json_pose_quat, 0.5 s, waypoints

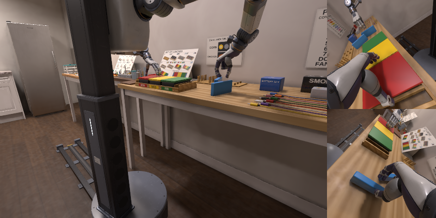R 387 -403 964, 0 0 -100, 34 94 0, 34, tips 15 22 124, 24 71 126, 7 72 125, -10 41 66, -22 39 59. L 461 155 938, -13 -9 -99, 19 98 -11, 96, tips 15 22 118, 21 -117 118, 4 -116 120, -12 -116 117, -28 -108 100. Base. Camera -541 -670 1069, 77 56 -30, 58 -82 -4
{"right": {"position": [0.387, -0.403, 0.964], "rotation": [0.002, 0.170, 0.985, -0.001], "gripper": 0.034, "thumb": [0.015, 0.022, 0.124], "index": [0.024, 0.071, 0.126], "middle": [0.007, 0.072, 0.125], "ring": [-0.010, 0.041, 0.066], "little": [-0.022, 0.039, 0.059]}, "left": {"position": [0.461, 0.155, 0.938], "rotation": [0.062, -0.098, -0.992, 0.051], "gripper": 0.096, "thumb": [0.015, 0.022, 0.118], "index": [0.021, -0.117, 0.118], "middle": [0.004, -0.116, 0.120], "ring": [-0.012, -0.116, 0.117], "little": [-0.028, -0.108, 0.100]}, "base": [0.000, 0.000, 0.000]}

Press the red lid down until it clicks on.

{"right": {"position": [0.386, -0.403, 0.965], "gripper": 0.035, "thumb": [0.014, 0.022, 0.125], "little": [-0.021, 0.039, 0.058]}, "left": {"position": [0.457, 0.158, 0.948], "rotation": [0.026, -0.086, -0.996, -0.001], "thumb": [0.015, 0.023, 0.117], "index": [0.021, -0.116, 0.118], "middle": [0.004, -0.117, 0.120], "ring": [-0.012, -0.118, 0.115], "little": [-0.028, -0.114, 0.095]}, "base": [0.000, 0.000, -0.001]}
